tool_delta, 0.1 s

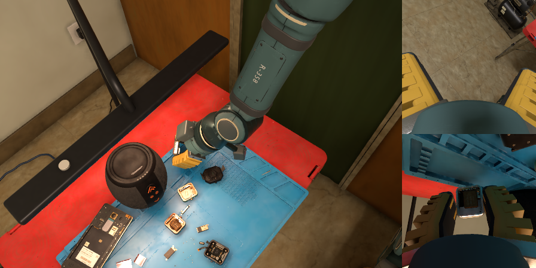R -84 632 370, -61 77 16, -9 14 -99, 33. L 210 447 -426, -82 57 4, -6 -16 99, 87. Camera 1116, -6 84 54, 100 7 0

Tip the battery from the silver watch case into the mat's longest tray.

R503502504501495518495 L500500500500500500501
